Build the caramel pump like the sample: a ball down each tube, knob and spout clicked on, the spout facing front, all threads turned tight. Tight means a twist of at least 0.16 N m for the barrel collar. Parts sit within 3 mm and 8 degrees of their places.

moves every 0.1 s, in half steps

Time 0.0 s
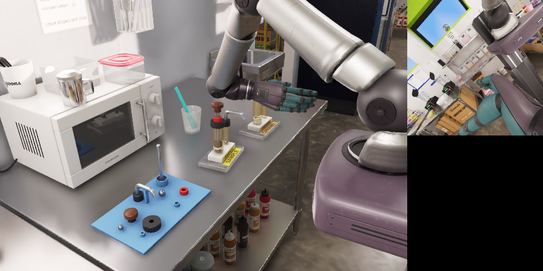C526 R567585494590515540541497409096t515488623i521606624m504606625r487607622l472604602e529513448

R502498498
R502492498
R502482498
R502474498
R502470498
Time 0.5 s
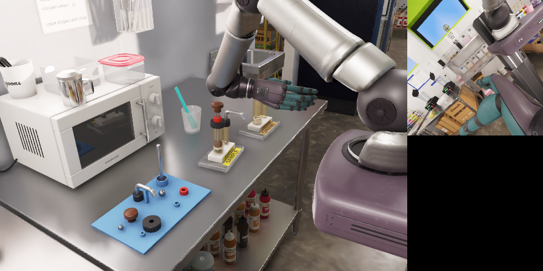C526 R567583494590515540541497409096t515488623i521606624m504606625r487607622l472604602e529511448

R502474498
hold
hold
hold
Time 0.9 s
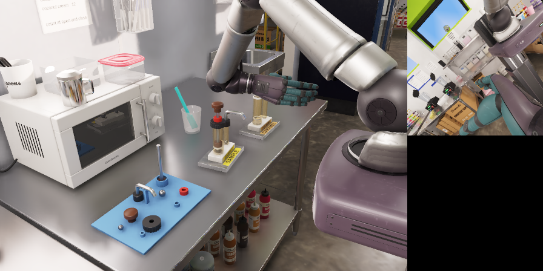C526 R567580494590515540541497409096t515488623i521606624m504606625r487607622l472604602e530509446

hold
hold
hold
hold
R504498498
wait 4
B501497500
B504488500
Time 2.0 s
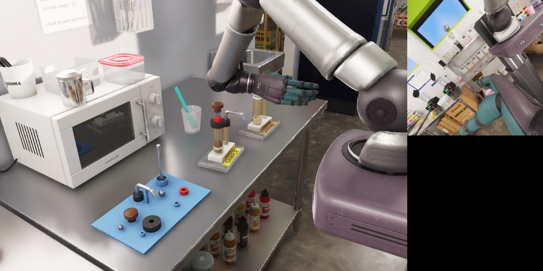C526 R568580494590515540541498409096t515488623i521606624m504606625r487607622l472604602e530509447

B509475500
B514462500
B518452500
B520444500
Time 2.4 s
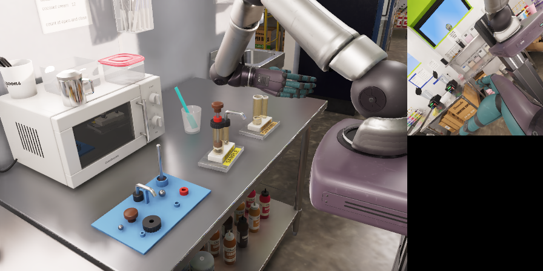C526 R570580509590515540541497409096t515488623i521606624m504606625r487607622l472604602e532509461

B522439501
B522438501
B522439500
B521442500
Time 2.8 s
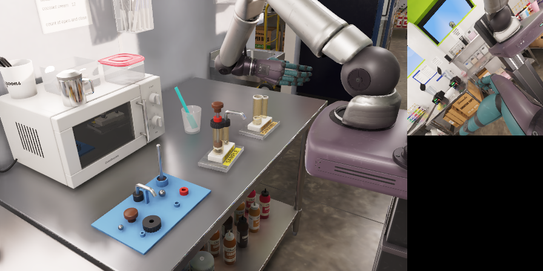C526 R575580539590515540541497409096t515488623i521606624m504606625r487607622l472604602e537509488

B519448500
B516457500
B511468500
B507480500
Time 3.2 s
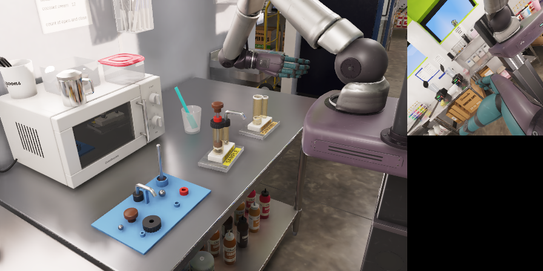C526 R578580557590515540541497409096t515488623i521606624m504606625r487607622l472604602e540509508

hold
hold
hold
hold
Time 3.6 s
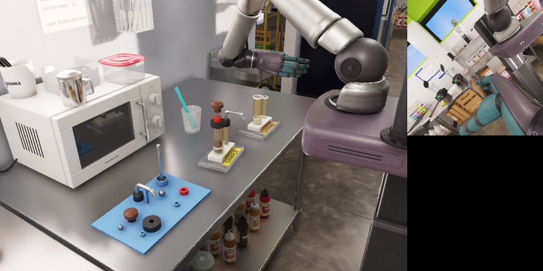C526 R578579556590515540541498409096t515488623i521606624m504606625r487607622l472604602e540509509

hold
hold
hold
hold
hold
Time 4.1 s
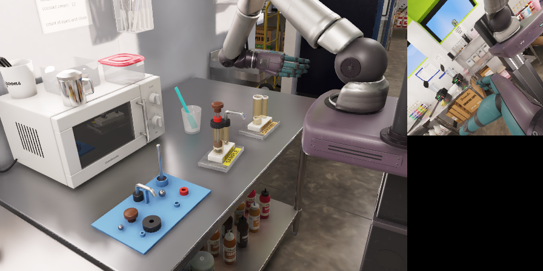C526 R578580557590515540541497409096t515488623i521606624m504606625r487607622l472604602e540509510

R502504498
R502518498e500520500
R502538498e500540500
R502556500e498558502
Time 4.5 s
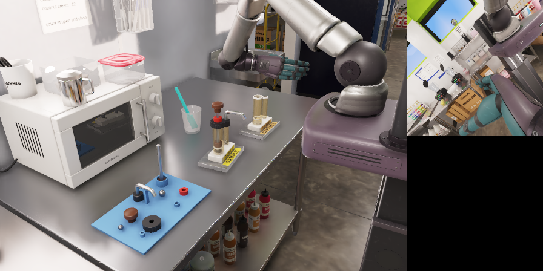C526 R578583557590515540541497409096t515488623i521606624m504606625r487607622l472604602e540511510

R502566500e496566504
R502564500e496564504
R502560498e498560502
R502550498e502552498
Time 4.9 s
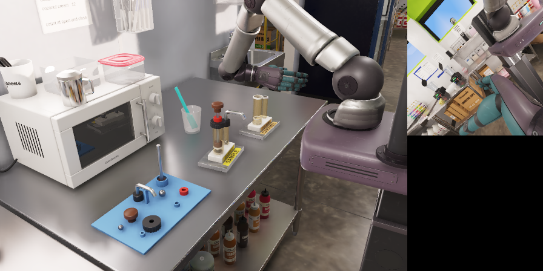C526 R578593557590515540541497409096t515488623i521606624m504606625r487607622l472604602e540521510

R502534498e504540496
hold
hold
hold
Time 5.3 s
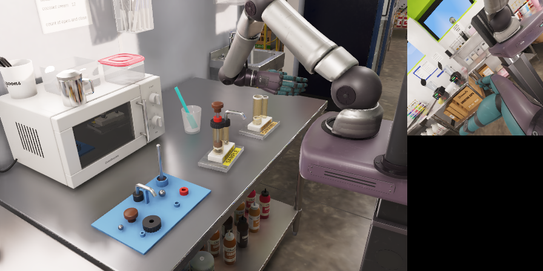C526 R578596557590515540541497409096t515488623i521606624m504606625r487607622l472604602e540526510

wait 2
Rm500497500
Ri498500500m500480498r500487501l500497502
Ri496500500m501453483r500460494l502476507
Ri495500500m502444459r502439468l506444494
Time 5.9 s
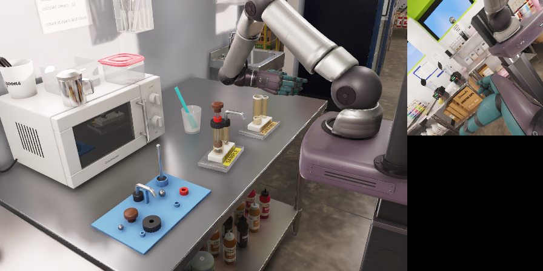C526 R578597557590515540541497409091t515488623i519606624m504583622r487590622l472598606e540526510

Rm502461454r503449451l507439465
Ri498500500m501484467r502476453l504462454
Rr501495474l501490464
Rl500501488
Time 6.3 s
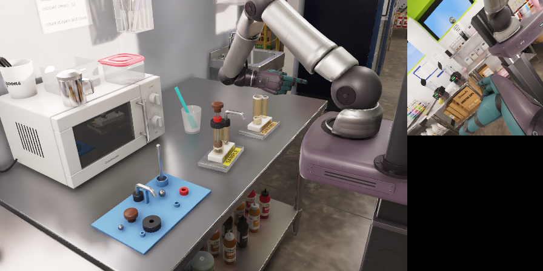C526 R578597557590515540541497409071t515488623i516605624m506543575r490540568l478538563e540526510

R502498498t500502501i500498501r500500497l501501495
R488496495500494502500t500512501i500489501
R469490490498486504500
R442484482496474506500t500513501i500486501
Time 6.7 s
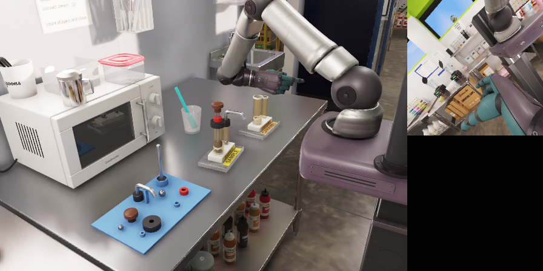C526 R575596557589516543544498410055t515499626i516594625m506543575r490540566l479539560e540525508

R418478474495464508500i499487500
R403476467493456511500t500505499i500487500
R397476462493452513500t500509500i500489500
R399478460491450513500t500510500i500488500
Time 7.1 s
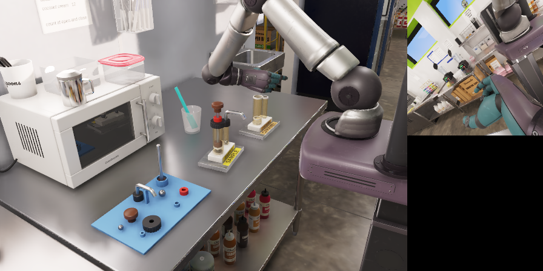C526 R560593553575523562564498423038t515508625i515579626m506543575r490540566l479539560e538519499

R402478457489448513500t500510500i500495500
R408480455489448511500t500508500i500495500
R412482453489448511500t500509500i500497500
R416484448487448509500t500505499i500491499m500501499l500500499
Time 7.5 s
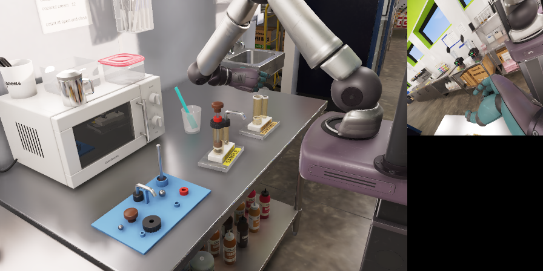C526 R545590546554531578583498444024t515519625i515573626m506543575r490540566l479539560e538512488

R420486446487448509500t500500499i500498500m500501500
R423486444487448507500t501509498i501491498m500500499
R427488443487448507500t502525494i503478493m500500497r500500497l500501498
R431490441486450505500t500500501i500501500m500500501r500500501l501500500
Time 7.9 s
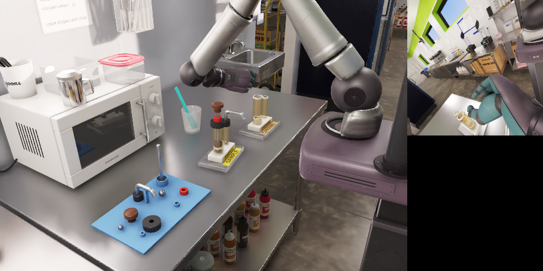C526 R531588538529539587595498469000t516534622i517556622m506543572r490540564l478539558e541506480

R435492439484448503500t499494502i498510502r500500501
R439494436484448503500m500500502l500500501
R441496434484448503500
R445498432484448501500
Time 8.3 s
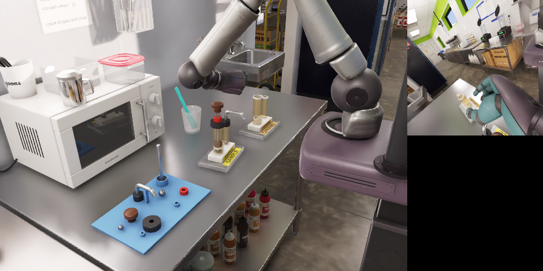C526 R520588528504547588600498497019t515523625i515571625m506543574r490540566l478539559e545501473

R448498430484448499500t500499500
R450502430484448499500
R452506429484450499500
R453512431486450497500
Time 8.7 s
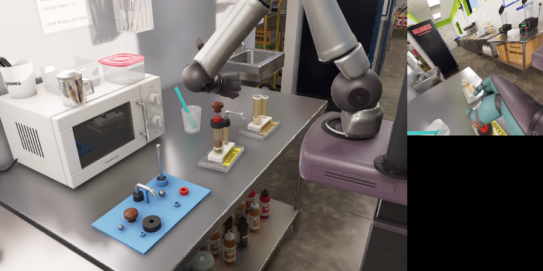C526 R511589516480554582597499524020t515522625i515571625m506543574r490540566l478539559e549497468

R453518433486448497500
R453524435486448495500
R453530437485448493500
R455536437485448493500
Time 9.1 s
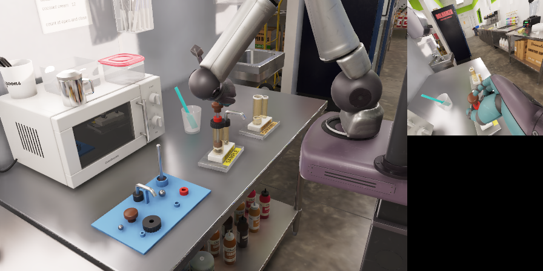C526 R502593506461561569586498550020t515522625i515571625m506543574r490540566l478539559e552495465

R455540441485448491500
R456546443487448491500
R456550445487448491500
R456554447489448489500
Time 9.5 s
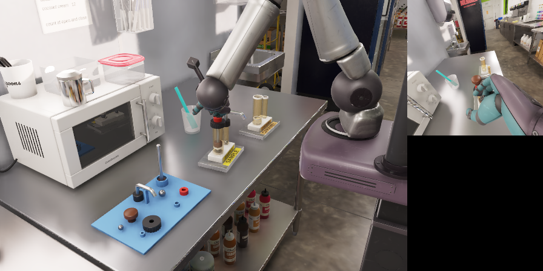C526 R494601496447567552569499572020t515522625i515571625m506543574r490540566l478539559e550496463

R456558447489448489500
R458562451489448489500
R458566451491448489500
R458570453491448487500
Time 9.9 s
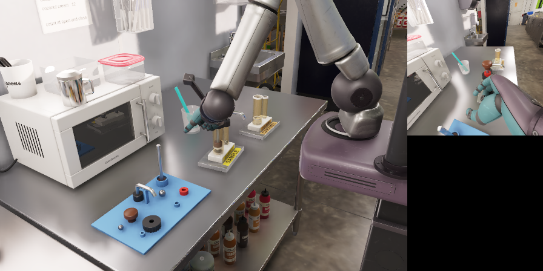C526 R487611487440573532546499589020t515522625i515571625m506543574r490540566l478539559e546498463

R458574453493448487500
R456578455493448487500
R456582455495446486500e445544510
R454586455497446488500
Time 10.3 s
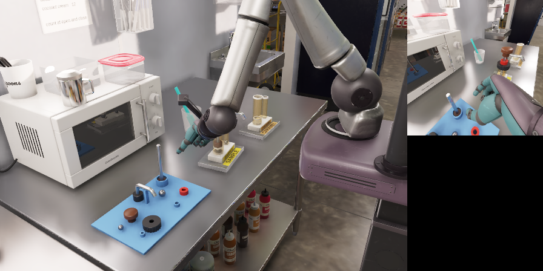C526 R479623479439578513520499598020t515522625i515571625m506543574r490540566l478539559e538504463

R454590455497446488500
R457588457499450488500
R461584461499456486500
R467570466499464488500
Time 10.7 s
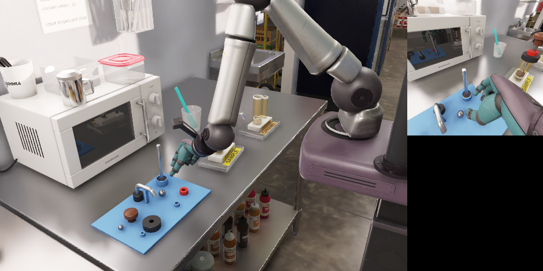C526 R472637472444583497493499600020t515522625i515571625m506543574r490540566l478539559e529513464

R474558474499472488500
R483538483499480492500
hold
hold
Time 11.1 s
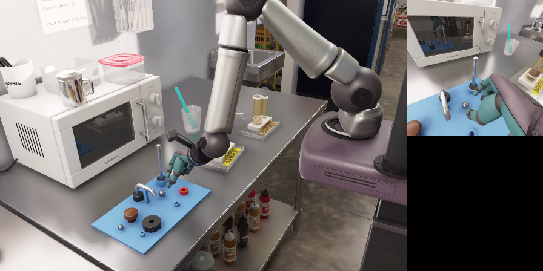C526 R469644469448585491483500598020t515522625i515571625m506543574r490540566l478539559e524518464

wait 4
R502498502
hold
hold
R492512501e487518507
R480528500
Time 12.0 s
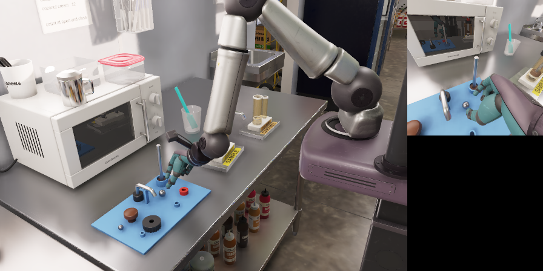C526 R469645469448585491482500598020t515522625i515571625m506543574r490540566l478539559e524518464

R474544498
R474550498
R482548497
R490540499
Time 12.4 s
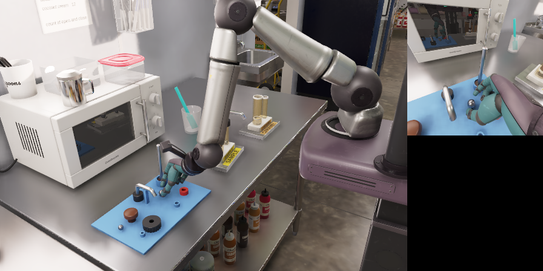C526 R465651469449585491482500598020t515522625i515571625m506543574r490540566l478539559e519526465

R496526500
R500514500
hold
hold
